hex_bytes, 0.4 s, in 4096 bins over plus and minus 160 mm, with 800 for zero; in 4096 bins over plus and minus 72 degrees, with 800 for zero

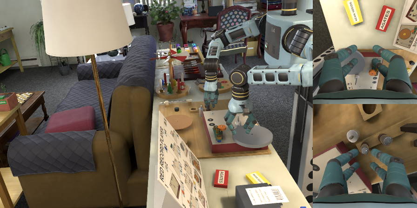R 236 689 1454, 0 100 0, 43 0 90, 27, tips 18 -22 131, 19 22 131, -19 21 131, -19 -21 131. L 269 591 992, 1 100 0, -100 1 2, 34, tips 18 25 131, 19 -25 131, -19 -25 131, -19 25 131. Base. Camera 772, -4 42 91, 100 10 0

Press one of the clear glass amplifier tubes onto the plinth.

8008038F9800800800D1D80081D7F48007D87F48007D87F48008287F4800800800800800800B29800800800800800800800800800800800800800800800
